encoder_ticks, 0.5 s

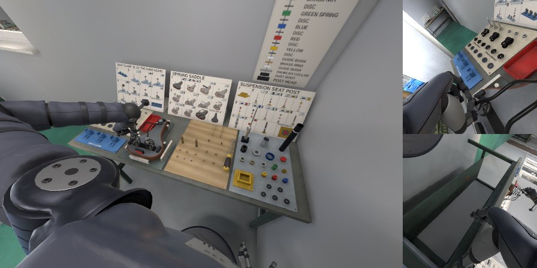R joints -50 12 -5 100 125 -31 135, 229 -164 702, 95 -2 -30, -5 98 -22, 96, tips 15 -12 123, 21 106 124, 4 106 125, -13 107 122, -28 104 102. L joints 61 98 -88 114 49 -84 126, 319 591 921, 0 0 -100, 15 -99 0, 0, tips 18 -34 106, 19 -56 108, 7 -43 72, -10 -40 64, -21 -40 58. Torso joints 739. Head 32 49. Camera 117 40 1448, 56 35 -75, 52 -85 0
1479,2184,1990,3182,3473,1694,3580,96,15,-12,123,21,106,124,4,106,125,-13,107,122,-28,104,102,2744,3160,1048,3349,2608,1089,3485,0,18,-34,106,19,-56,108,7,-43,72,-10,-40,64,-21,-40,58,739,2407,2602

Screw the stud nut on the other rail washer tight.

1479,2185,1989,3184,3472,1697,3582,96,15,-12,123,21,106,124,4,106,125,-13,107,122,-28,104,102,2675,3333,1000,3359,2516,1696,2887,0,18,-41,103,20,-49,105,7,-43,67,-10,-40,59,-21,-41,54,739,2407,2602
